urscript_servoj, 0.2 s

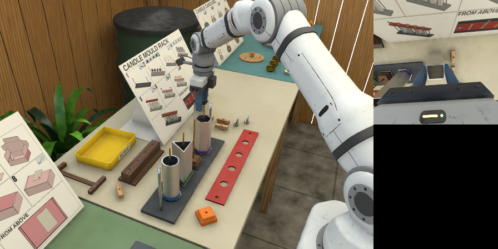R joints 35 56 66 0 58 -41, 620 -395 100, 0 0 -100, 11 -99 0, 41. Torso joints 545. Base. Camera 150 509 686, 42 -72 -55, -86 -51 1
servoj([0.6146, 0.9776, 1.1509, 0.0001, 1.0178, -0.7202])
rq_move(159)
set_torso([0.545])
set_base([0.000, 0.000, 0.0000])

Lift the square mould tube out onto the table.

servoj([0.6142, 0.9792, 1.1521, -0.0008, 1.0155, -0.7193])
rq_move(134)
